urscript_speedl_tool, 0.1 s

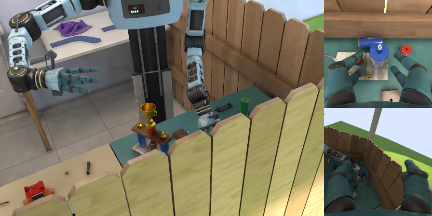R -270 538 843, 100 7 -2, 0 -35 -94, 112, tips 19 -66 131, 19 66 131, -19 66 131, -19 -66 131. L 154 933 915, 32 70 -64, -89 -1 -45, 66, tips 19 42 131, 19 -40 132, -19 -38 132, -19 38 131. Base. Camera 1035, -5 62 78, 100 8 0

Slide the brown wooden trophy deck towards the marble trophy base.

speedl(in_tool([0.000, 0.000, 0.000, 0.00, 0.00, 0.00]), a=5) # right
rq_move(0) # right
set_thumb([0.000, 0.000, 0.000]) # right
set_index([0.000, 0.000, 0.000]) # right
set_middle([0.000, 0.000, 0.000]) # right
set_ring([0.000, 0.000, 0.000]) # right
speedl(in_tool([0.000, 0.000, 0.000, 0.00, 0.00, 0.00]), a=5) # left
rq_move(99) # left
set_thumb([0.000, 0.000, 0.000]) # left
set_index([0.000, 0.000, 0.000]) # left
set_middle([0.000, 0.000, 0.000]) # left
set_ring([0.000, 0.000, 0.000]) # left
set_base([0.000, 0.000, 0.00])
